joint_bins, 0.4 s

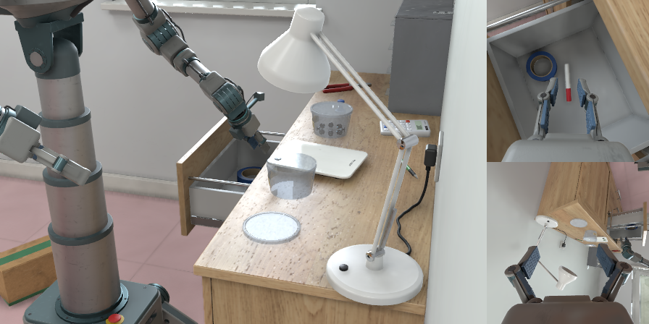R joints -31 36 46 123 87 -79 117, 318 -426 458, 57 48 -67, -76 62 -20, 96. L joints 0 42 -37 95 -1 -78 106, 355 424 169, 24 52 -82, 90 -43 -1, 35. Torso joints 476. Camera 833 -1141 848, -29 86 -41, 95 31 -2

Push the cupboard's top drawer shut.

128 128 128 128 128 128 128 255 98 176 138 200 142 121 119 65 127
